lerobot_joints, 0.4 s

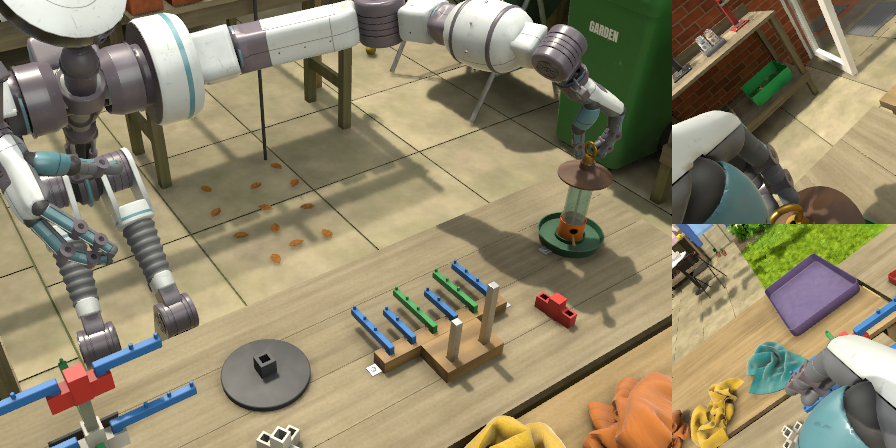R joints 106 48 -35 124 74 -89 121, 670 -97 451, 19 84 -50, 84 -41 -37, 119, tips 21 -14 152, 30 130 154, 6 130 155. L joints -23 105 58 64 64 -80 66, 686 904 247, -1 -2 -100, -22 -98 2, 25, tips 21 -35 153, 33 -80 155, 9 -81 154. Torso joints 352. Camera 1573 -246 1079, -68 40 -61, 51 86 0
{"right_j1.pos": 106.4, "right_j2.pos": 48.0, "right_j3.pos": -34.6, "right_j4.pos": 124.3, "right_j5.pos": 74.2, "right_j6.pos": -89.5, "right_j7.pos": 120.7, "right_grip.pos": 100, "right_thumb_x.pos": 21.3, "right_thumb_y.pos": -13.6, "right_thumb_z.pos": 151.9, "right_index_x.pos": 30.0, "right_index_y.pos": 129.6, "right_index_z.pos": 153.6, "right_middle_x.pos": 5.7, "right_middle_y.pos": 130.2, "right_middle_z.pos": 154.5, "left_j1.pos": -22.9, "left_j2.pos": 104.9, "left_j3.pos": 58.4, "left_j4.pos": 64.3, "left_j5.pos": 64.1, "left_j6.pos": -80.2, "left_j7.pos": 65.5, "left_grip.pos": 21, "left_thumb_x.pos": 21.5, "left_thumb_y.pos": -34.9, "left_thumb_z.pos": 153.2, "left_index_x.pos": 33.3, "left_index_y.pos": -79.9, "left_index_z.pos": 155.1, "left_middle_x.pos": 8.9, "left_middle_y.pos": -81.2, "left_middle_z.pos": 154.5, "t1.pos": 352.3}

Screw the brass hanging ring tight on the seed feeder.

{"right_j1.pos": 106.4, "right_j2.pos": 47.9, "right_j3.pos": -34.6, "right_j4.pos": 124.3, "right_j5.pos": 74.2, "right_j6.pos": -89.5, "right_j7.pos": 120.7, "right_grip.pos": 100, "right_thumb_x.pos": 21.2, "right_thumb_y.pos": -13.5, "right_thumb_z.pos": 151.9, "right_index_x.pos": 30.0, "right_index_y.pos": 129.5, "right_index_z.pos": 153.6, "right_middle_x.pos": 5.7, "right_middle_y.pos": 130.2, "right_middle_z.pos": 154.5, "left_j1.pos": -22.6, "left_j2.pos": 104.3, "left_j3.pos": 58.2, "left_j4.pos": 65.5, "left_j5.pos": 62.8, "left_j6.pos": -79.8, "left_j7.pos": 66.4, "left_grip.pos": 9, "left_thumb_x.pos": 21.6, "left_thumb_y.pos": -41.1, "left_thumb_z.pos": 153.2, "left_index_x.pos": 33.3, "left_index_y.pos": -68.7, "left_index_z.pos": 154.2, "left_middle_x.pos": 8.9, "left_middle_y.pos": -73.3, "left_middle_z.pos": 154.5, "t1.pos": 352.3}
